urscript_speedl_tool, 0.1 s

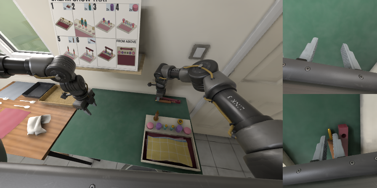R 139 622 496, 0 100 0, 16 0 99, 15. L -302 492 312, 0 100 0, 15 0 99, 55. Base. Head 3 49. Camera 1444, 0 75 66, 100 0 0

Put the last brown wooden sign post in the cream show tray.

speedl(in_tool([-0.003, -0.002, 0.056, 0.00, 0.00, 0.00]), a=5) # right
rq_move(220) # right
speedl(in_tool([0.000, 0.000, 0.000, 0.00, 0.00, 0.00]), a=5) # left
rq_move(127) # left
set_base([0.000, 0.000, 0.00])
set_head([0.00, 0.00])
